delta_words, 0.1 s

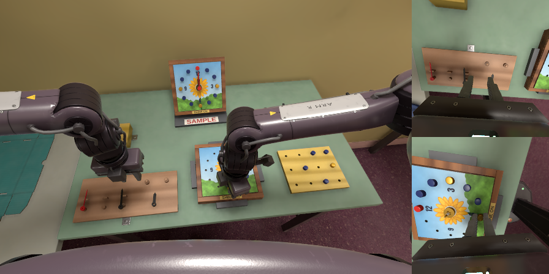R 76 609 219, 0 100 0, 31 0 -95, 13. L -216 547 226, 0 100 0, 99 0 10, 32. Base. Head 0 56. Camera 658, 0 83 56, 100 0 0

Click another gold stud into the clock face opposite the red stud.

R down 5 tipaway 0 close 13 L right 0 tipaway 0 B500500500
